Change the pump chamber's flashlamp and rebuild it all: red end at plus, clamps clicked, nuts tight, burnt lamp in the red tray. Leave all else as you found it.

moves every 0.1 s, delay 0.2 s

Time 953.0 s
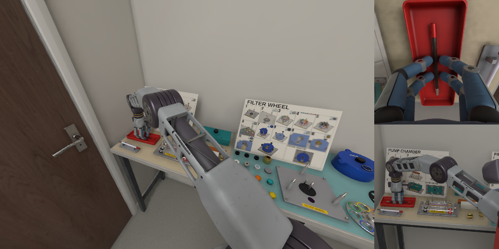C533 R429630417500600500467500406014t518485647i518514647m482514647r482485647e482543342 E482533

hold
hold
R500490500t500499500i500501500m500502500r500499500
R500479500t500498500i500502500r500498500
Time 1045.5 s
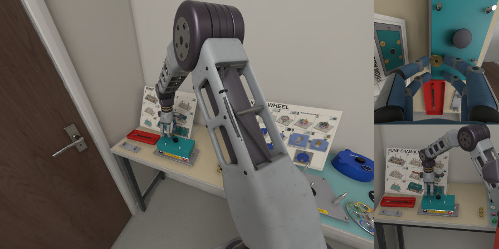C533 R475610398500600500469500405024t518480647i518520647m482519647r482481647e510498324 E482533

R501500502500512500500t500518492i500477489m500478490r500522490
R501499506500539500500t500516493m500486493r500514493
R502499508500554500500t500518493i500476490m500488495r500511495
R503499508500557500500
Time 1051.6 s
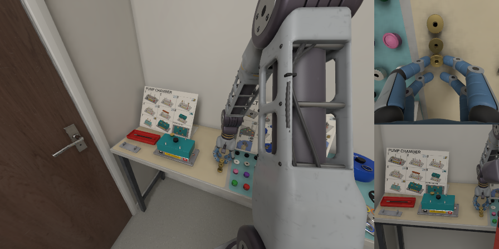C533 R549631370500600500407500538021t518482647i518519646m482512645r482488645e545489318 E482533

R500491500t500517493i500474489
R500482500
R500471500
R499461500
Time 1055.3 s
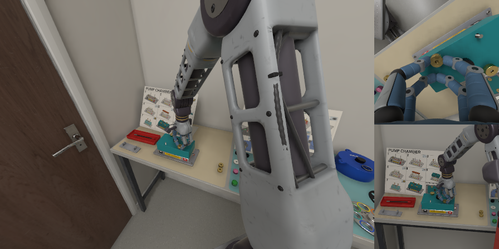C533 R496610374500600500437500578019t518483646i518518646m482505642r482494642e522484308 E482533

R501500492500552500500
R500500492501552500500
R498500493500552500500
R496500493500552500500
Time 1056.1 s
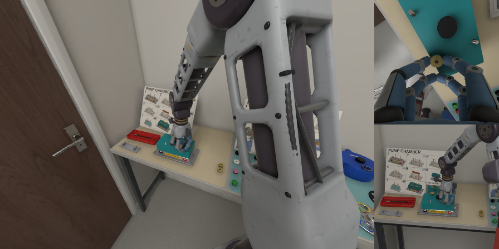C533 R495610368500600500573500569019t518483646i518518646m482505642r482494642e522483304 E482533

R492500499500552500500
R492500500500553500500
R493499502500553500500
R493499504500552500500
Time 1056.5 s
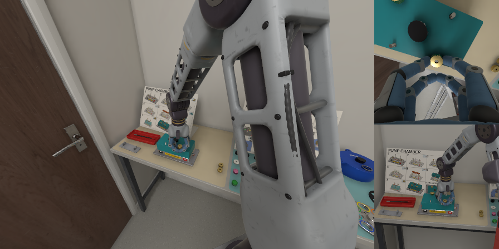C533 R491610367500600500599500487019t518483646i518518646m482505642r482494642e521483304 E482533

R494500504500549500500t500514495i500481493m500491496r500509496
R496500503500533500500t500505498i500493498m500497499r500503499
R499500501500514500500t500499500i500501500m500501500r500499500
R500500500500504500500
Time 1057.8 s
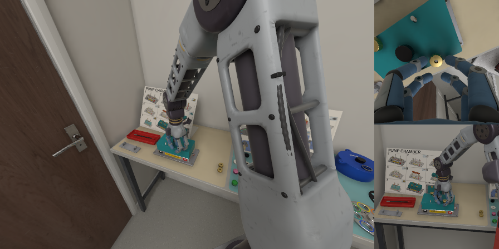C533 R489610368500600500574500433032t518476647i518524647m482517645r482482645e519483305 E482533

R509499500500441500500
R509500501500441500500
R508500503500441500500
R507500505500441499500
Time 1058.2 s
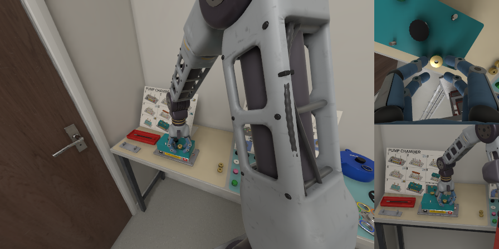C533 R493610367500600500599500513030t518477647i518523647m482522646r482478647e521483304 E482533

R506500507500442499500
R504500508500442500500t501503500i500497500m500498500r500503500
R503500508500441500500t501505500i500495500m500496500r500505500
R501500508500441500500t500505500i500495500m500496500r500505500
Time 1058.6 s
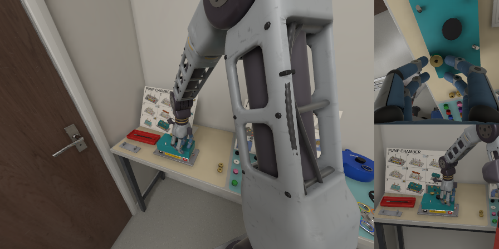C533 R496610369500600500553500585030t518477647i518523647m482522646r482477647e522483305 E482533

R498500509500441500500t500504500i500495500m500496500r500504500
R497500508500449500500t500504498i500493498m500495498r500506498
R499500504500472500500t500511496i500484494m500487495r500514495
R500500500500499500500t500517493i500476489m500479491r500521490
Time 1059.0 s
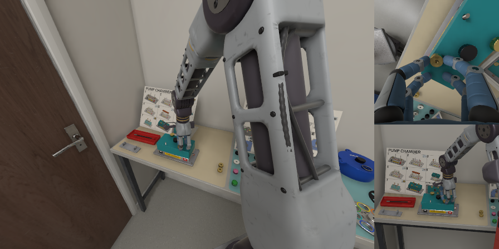C533 R496610373500600500468500595023t519481647i518520647m482518646r482482647e522484307 E482533

R502500496500528500500t500517493i500476489m500482492r500518491
R502499493500549500500t500517493i500475489m500488495r500512495
R501499492500557500500t500516494i500478491m500492497r500509497
R499500491500558500500t500515494i500479492m500493497r500507497
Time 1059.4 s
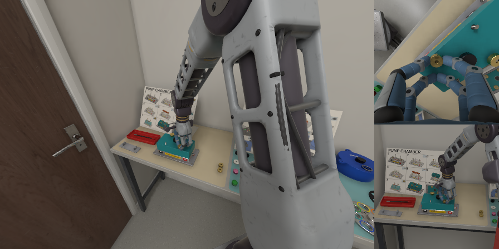C533 R496610373500600500462500593019t519483646i518518646m482506642r482495642e522484307 E482533

R498499492500558500500t500513495i500482493m500495498r500505498
R496499493500558500500t500511496i500484494m500497499r500503499
R494500494500558500500t500510496i500486495m500499500r500501499
R493500495501558500500t500509497i500488496m500500501r500499500
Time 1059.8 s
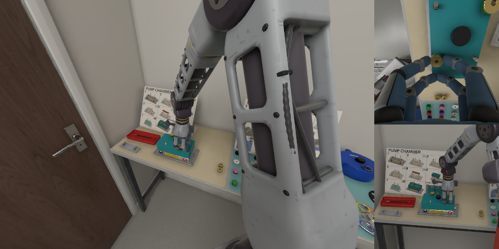C533 R496610370500600500536500593019t519483646i518518646m482507642r482495643e522483305 E482533

R492500496501558500500t500508498i500489497m500501501
R492499498500558501500i500490497r500499501
R492500500500558501500t500507498i500491497m500502501r500498501
R492500502500558500500t500506498i500493498m500504501r500496502
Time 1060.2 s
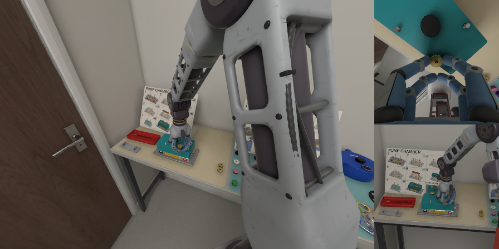C533 R493610367500600500597500523020t519482647i518518647m482508644r482493643e521482304 E482533

R492500504500558500500t500505498i500494498m500505501r500496501
R494500505500551500500t500504499i500496499m500502501r500498501
R497500503500531500500t500501500i500499500m500498500r500502500
R499500501500513500500t500499500i500500499m500497499r500502499
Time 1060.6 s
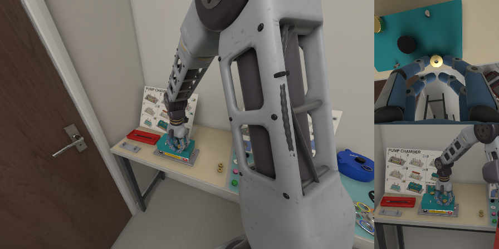C533 R490610367500600500586500449021t518482647i518518647m482510645r482491644e519483305 E482533

Ri500501500m500498499
Rt500499499m500500499r500500499
Rt500499500i500501500m500502500r500498500
Rt500496500i500503500m500504500r500496500
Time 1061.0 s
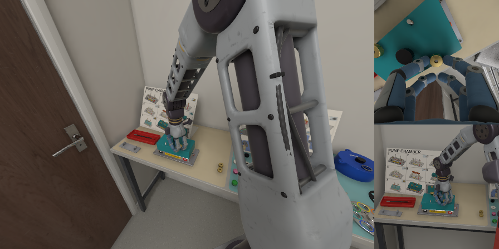C533 R488610369500600500560500420023t518480648i518519647m482510644r482491644e519484305 E482533

Rt500496500i500505500m500510502r500490502
R501500499500489500500t500498500i500503500m500510502r500489502
R504500496500466500500m500508502r500491502
R507500495500448500500t500501499i500499499m500505501
R508500496500442500500r500497501
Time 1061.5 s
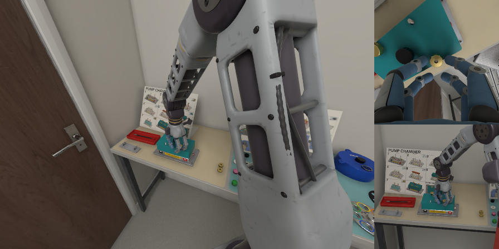C533 R489610368500600500565500424032t518476647i518524647m482518645r482483645e519484305 E482533

R508500498500441500500
R508500500500441500500
R509500502500442500500r500499500
R508500504500442499500
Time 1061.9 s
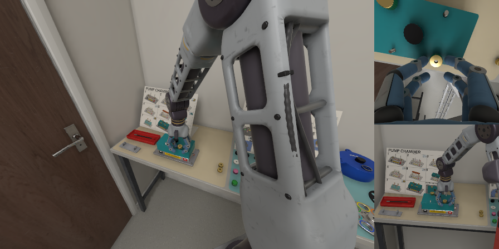C533 R492610367500600500600500496030t518477646i518523646m482522646r482478646e521483304 E482533

R507500506500441499500
R505500507500441500500
R504500508500441500500t500503500i500498500m500497500r500503500
R503500508500441500500t500504500i500496500m500496500r500505500
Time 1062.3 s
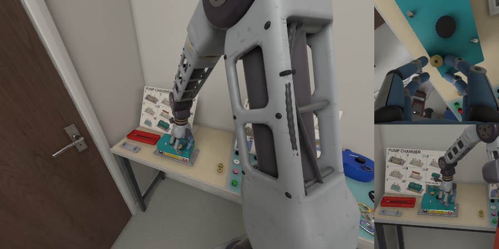C533 R495610368500600500567500574030t518477646i518523646m482522646r482477647e522483304 E482533

R501500509500441500500t500504500m500496500
R498500509500441500500t500504500i500496500m500496500r500505500
R497500507500453499500t500502499i500498499r500503499
R499500503500477499500t500508497i500489496m500489496r500511496
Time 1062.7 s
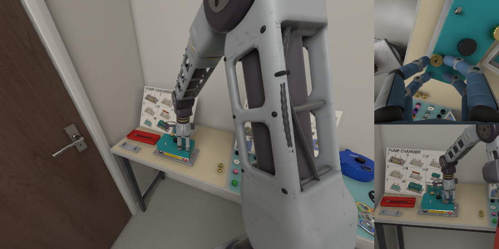C533 R496610372500600500485500599024t518480646i518520646m482519646r482481647e522484307 E482533

R500500499500506500500t500514495i500480492m500481492r500519492
R502500495500534501500t500516493i500476490m500480490r500520490
R502499492500551500500t500517493i500475490m500485493r500515493
R500499491500557500500t500517493
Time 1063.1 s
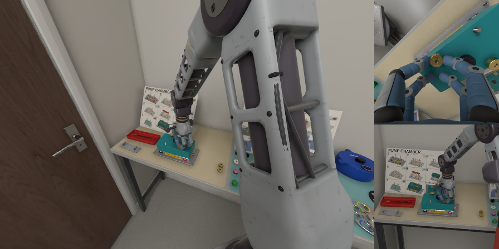C533 R496610373500600500451500587020t518482646i518518646m482508643r482492643e522484308 E482533

R499500491500558500500m500488495r500512495
R497500492500558500500
R495500493500558500500
R494500494500558500500t500516494i500478491m500490495r500510495
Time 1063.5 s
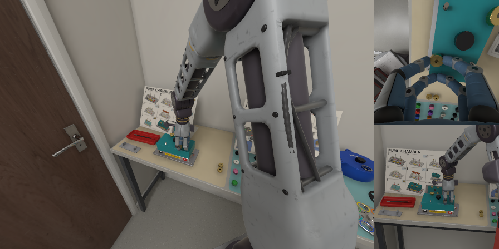C533 R496610370500600500530500595019t518483646i518518646m482506642r482495642e522483305 E482533

R493499495500558501500t501515495m500491496r500509496
R492500497501557501500t501514495i500480492m500492496r500508496
R491500499500557500500t500513495i500481493m500493497r500507497
R491500501500558500500t500512495i500484494m500496498r500504498
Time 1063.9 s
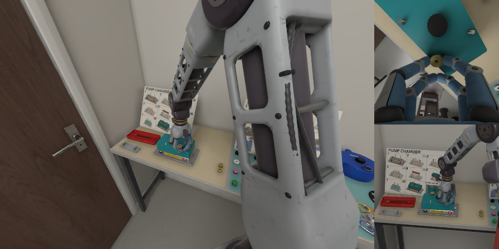C533 R494610367500600500592500539019t518483646i518518646m482506642r482495642e521482304 E482533

R492500503500558500500t500510496i500486495m500498499r500502499
R493500504500558500500t500509497i500487496m500499500r500501500
R494500504500548500500t500505499i500493498
R497500503500527500500t500501500i500499500m500499500r500501500
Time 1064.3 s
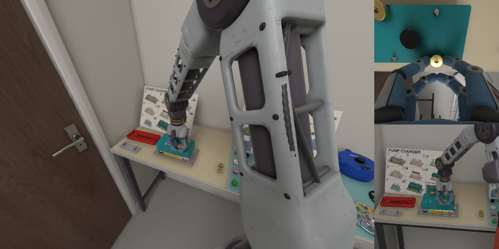C533 R490610367500600500594500465020t518482647i518518646m482506643r482494643e520483304 E482533

R499500501500510500500t500500499i500501500m500500499r500500499
R500500500500503500500t500500499
Rt500499500m500501500r500499500
Rt500499500i500501500m500501500r500499500
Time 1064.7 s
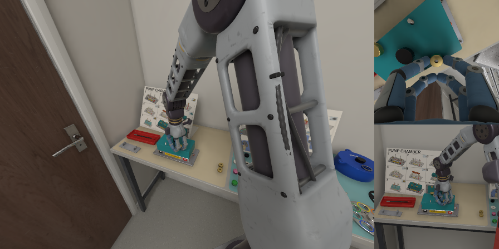C533 R488610369500600500560500420023t518481647i518519647m482507643r482493643e519484305 E482533

Rt500496500i500505500m500504501r500496501
Rt500495500m500511502r500489502
R502500499500487500500t500497500i500503500m500512503r500488503
R505500496500463500500t501500500i500500499m500510503r500490503
R507500495500447500500i500499500m500506502r500494502
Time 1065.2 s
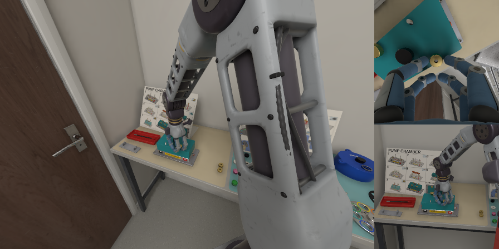C533 R488610368500600500560500420030t518477647i518523647m482512644r482489644e519484305 E482533

R508500497500442500500t500501500r500496501
R508500499500441500500m500502500
R509500500500441500500
R509500502500441500500
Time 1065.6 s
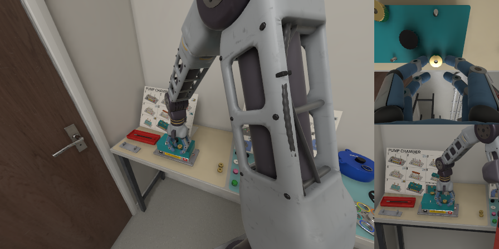C533 R491610367500600500597500476031t519477647i518523647m482522647r482479647e520483304 E482533

R508500504500441500500
R506500505500441499500
R505500507500442499500
R504500508500442500500t500504500i500496500m500497500r500504500
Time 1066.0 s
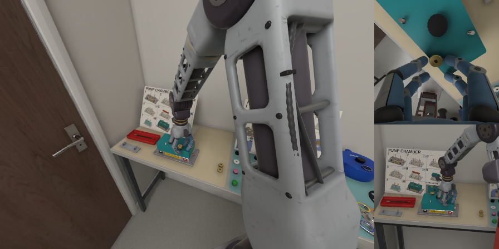C533 R495610368500600500580500560031t518477647i518523647m482523646r482477647e522482304 E482533

R503500509500441500500t500506500i500495500m500495500r500505500
R500500509500441500500i500495500r500505500
R498500508500441500500t500501500i500496500m500495500r500504500
R498500506500455500500t500507497i500491497m500493497r500508497
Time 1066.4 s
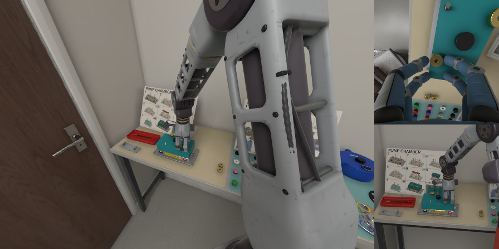C533 R497610371500600500505500600025t518480647i518520647m482521646r482480647e522483306 E482533

R499500503500480500500t500513495i500481493m500484494r500516493
R500500499500509500500t500517492i500474488m500480490r500521489
R501500495500536500500t500516493r500516492
R501500492500552500500t500517493i500474488m500489495r500511495
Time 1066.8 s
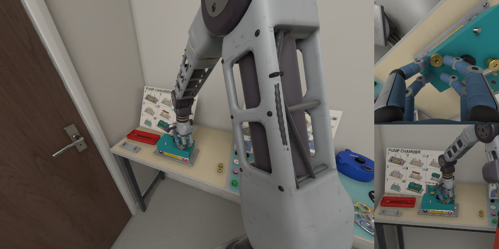C533 R496610374500600500446500584020t518482646i518519647m482511644r482489644e522484308 E482533

R500499491500557500500i500475489
R499499491500558500500t500518493
R497500492500558500500
R495500493500558500500t501516494i500476490m500490496r500510496
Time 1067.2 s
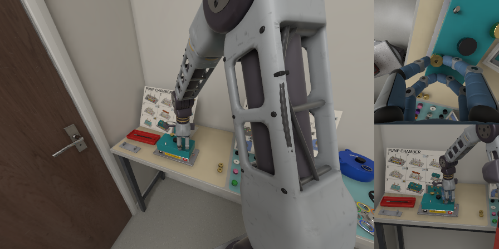C533 R496610371500600500500500600019t518483646i518518646m482506642r482495641e522483306 E482533

R493499494500558500500t501515494i500478491m500492497r500508497
R492499496500558500500t501514495i500480492m500494498r500506498
R492500498501558500500t500512496i500482493m500495498r500505498
R492500499501558500500t500511496i500484494m500497499r500503499
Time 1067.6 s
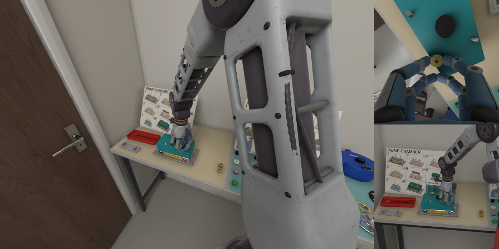C533 R494610367500600500583500556019t518483646i518518647m482506642r482495642e522483304 E482533

R492500501500558501500t500510497i500486495m500499500r500501500
R492500503500558501500t500509497i500488496m500501500r500499500
R493500505500558500500t500508497i500489496m500501500r500498500
R495500505500546500500t500504499i500494498r500499500
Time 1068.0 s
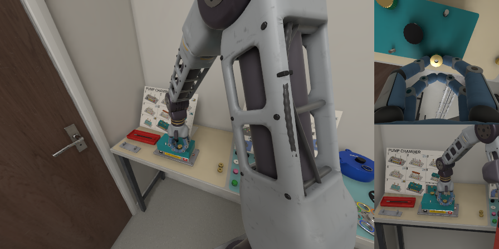C533 R491610367500600500599500484020t518482647i518518647m482507643r482494643e520483304 E482533

R497500503500525500500t500501500i500499500m500499500r500501500
R499500501500509500500t500499500i500501500m500499500r500501500
Rm500501500r500501500
Rt500499500r500499500
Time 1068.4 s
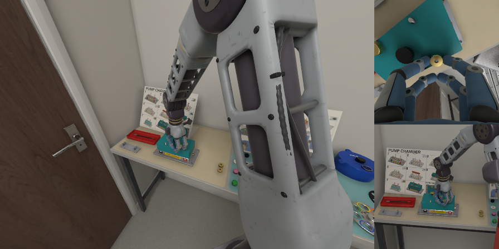C533 R488610369500600500561500421022t518481647i518519647m482508643r482493643e519484305 E482533

Rt500499500i500501500m500502500r500498500
Rt500495499i500504499m500505500r500494500
R501500499500498500500i500505499m500510502r500489502
R503500498500480500500t500498500i500503500m500511503r500488503
R505500496500457500500i500500501m500509502r500490502
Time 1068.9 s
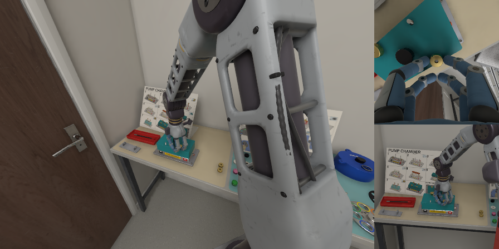C533 R488610369500600500560500420025t518480647i518521647m482509643r482492643e519484305 E482533

R507500495500445500500i500499500m500505501r500494501
R508500496500442499500m500503501r500497501
R509500499500441499500
R509500501500441500500r500499501
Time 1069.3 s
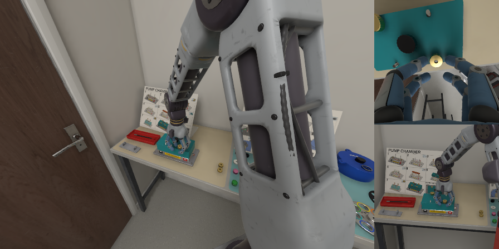C533 R490610367500600500587500451032t518477647i518524647m482521646r482480646e520483304 E482533

R509500503500441500500
R508500504500441500500
R506500506500441500500
R505499508500442500500t500502500m500499500r500501500
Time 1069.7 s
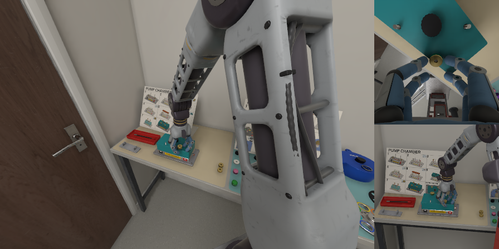C533 R494610367500600500589500546030t518477647i518523646m482523647r482477647e522482304 E482533

R503500509500442499500t500505500i500496501m500495500r500505500
R501500508500441499500t500506500i500496500r500505500
R499500508500441500500t500505500i500495500m500495500r500505500
R498500508500443500500t500502499i500498499m500498499r500502499
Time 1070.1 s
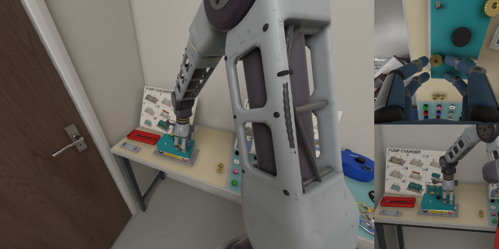C533 R496610370500600500521500598028t518479647i518522647m482521647r482478647e522483306 E482533

R498501506500462500500t500507496i500489496m500491496r500509496
R499500502500487500500t500513494i500481492m500483492r500517492
R501499498500517500500t500517493i500476490m500479491r500521491
R502499494500543500500
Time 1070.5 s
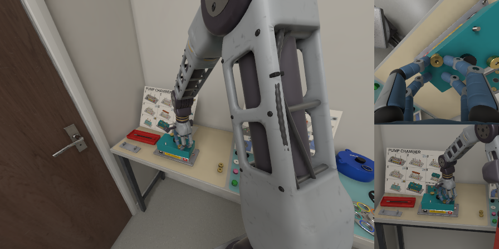C533 R496610373500600500451500587022t518482647i518520647m482517646r482483646e522484308 E482533

R502499492500555500500t500517493i500476490
R500499491500557500500
R498499491500558500500
R497499492500558501500
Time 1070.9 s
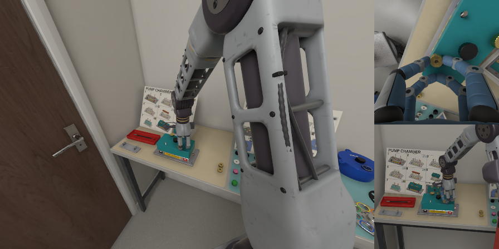C533 R496610371500600500495500600019t518483646i518518646m482505642r482494642e522484306 E482533

R495499493500558501500
R494499494500558500500t501516494i500477491m500490496r500510496
R493499496500558500500
R492499498500558500500i500479491m500491496r500509496
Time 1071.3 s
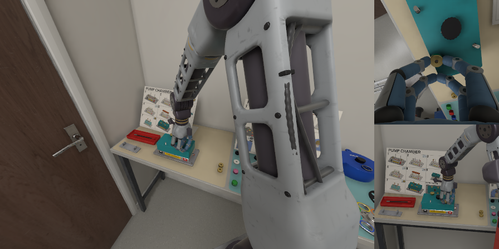C533 R495610368500600500565500576019t518483646i518518646m482505642r482494642e522483304 E482533

R491500500500558500500t500514495i500482493m500493497r500507497
R491500501501558500500t500512495i500485494m500496498r500504498
R492499503501558500500t500511496i500487495m500498499r500502499
R493500505500556501500t500509497i500489496m500499499r500501499
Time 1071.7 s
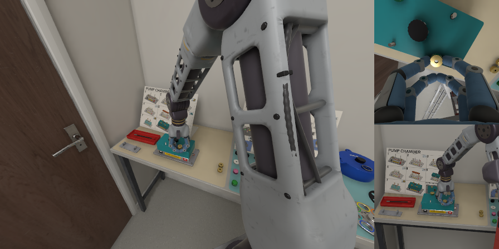C533 R491610367500600499599500489019t519483647i518518646m482506642r482494642e520483304 E482533

R496500504500540501500t500504499i500495499m500499500r500501500
R499499502500519500500t500499500i500499500m500499500r500501500
R500500500500506500500i500500499m500500499r500501500
R500500500i500500499m500500499r500500499
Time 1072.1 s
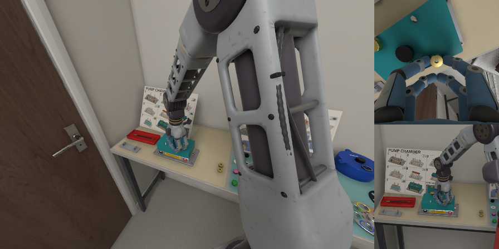C533 R489610368500600500564500423021t518482647i518518646m482507643r482493643e519484305 E482533

Rt500500499i500501500m500501500r500499500
Rt500498499i500502500m500502500r500497500
Rt500495499i500505500m500508501r500492501
R500500499500496500500t500495500m500511502r500489502
